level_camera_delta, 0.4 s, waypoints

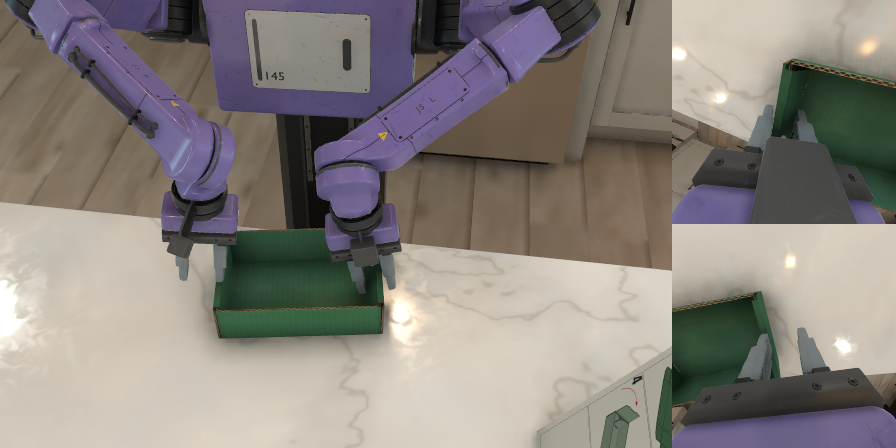R -205 847 769, -11 99 -1, -99 -11 -3, 38. L 35 893 785, 18 98 0, -98 18 -2, 31. Base. Camera 928, -2 71 71, 100 2 0

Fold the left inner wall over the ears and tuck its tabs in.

R500508500500500500501 L505501499501500496484
